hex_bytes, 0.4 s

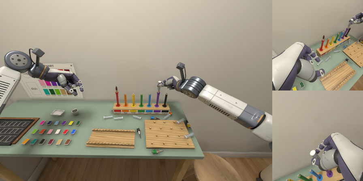R 144 339 587, -74 51 44, 52 1 86, 5, tips 15 32 125, 16 60 126, 7 44 67, -10 41 60, -21 41 54. L -273 295 449, 56 78 -26, -32 -8 -94, 13, tips 15 -27 124, 15 -66 126, 6 -43 74, -10 -40 66, -21 -39 60. Base. Camera 557, 0 55 84, 100 0 0

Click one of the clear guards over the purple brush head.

78F7F583D800800800FFF800800800800800800800800800800800800800800800800800800800800800DCF800800800800800800800800800800800800800800800800800800
